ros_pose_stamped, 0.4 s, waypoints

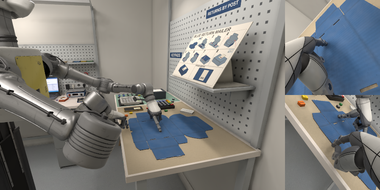R 464 -17 21, 0 0 -100, 91 41 0, 0, tips 27 86 102, 31 119 131, 5 44 70, -11 40 64. L 695 49 1, 17 4 -99, -13 99 2, 104, tips 6 32 122, 26 -143 117, 6 -44 69, -11 -41 63. Base. Camera 453 -728 425, 20 94 -28, 98 -21 -2
right_pose: {position: {x: 0.4643, y: -0.0166, z: 0.0210}, orientation: {x: -0.544, y: -0.839, z: 0.000, w: 0.001}}
right_gripper: {position: 0.0000}
right_thumb: {thumb_x: 0.0273, thumb_y: 0.0855, thumb_z: 0.1016}
right_index: {index_x: 0.0313, index_y: 0.1188, index_z: 0.1310}
right_middle: {middle_x: 0.0053, middle_y: 0.0438, middle_z: 0.0702}
right_ring: {ring_x: -0.0106, ring_y: 0.0404, ring_z: 0.0638}
left_pose: {position: {x: 0.6953, y: 0.0493, z: 0.0005}, orientation: {x: -0.065, y: 0.994, z: 0.016, w: 0.085}}
left_gripper: {position: 0.1037}
left_thumb: {thumb_x: 0.0061, thumb_y: 0.0324, thumb_z: 0.1222}
left_index: {index_x: 0.0261, index_y: -0.1431, index_z: 0.1172}
left_middle: {middle_x: 0.0058, middle_y: -0.0439, middle_z: 0.0690}
left_ring: {ring_x: -0.0107, ring_y: -0.0409, ring_z: 0.0633}
base: {forward: 0.0000, left: 0.0000, turn_left: 0.000}

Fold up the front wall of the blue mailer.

right_pose: {position: {x: 0.4638, y: -0.0170, z: 0.0205}, orientation: {x: -0.540, y: -0.841, z: 0.000, w: 0.001}}
right_thumb: {thumb_x: 0.0268, thumb_y: 0.0857, thumb_z: 0.1016}
right_index: {index_x: 0.0313, index_y: 0.1187, index_z: 0.1310}
right_middle: {middle_x: 0.0054, middle_y: 0.0435, middle_z: 0.0701}
right_ring: {ring_x: -0.0106, ring_y: 0.0399, ring_z: 0.0642}
left_pose: {position: {x: 0.6944, y: 0.0491, z: -0.0147}, orientation: {x: -0.065, y: 0.994, z: 0.022, w: 0.083}}
left_gripper: {position: 0.0963}
left_thumb: {thumb_x: 0.0065, thumb_y: 0.0304, thumb_z: 0.1235}
left_index: {index_x: 0.0313, index_y: -0.1368, index_z: 0.1219}
left_middle: {middle_x: 0.0058, middle_y: -0.0437, middle_z: 0.0694}
left_ring: {ring_x: -0.0107, ring_y: -0.0409, ring_z: 0.0637}
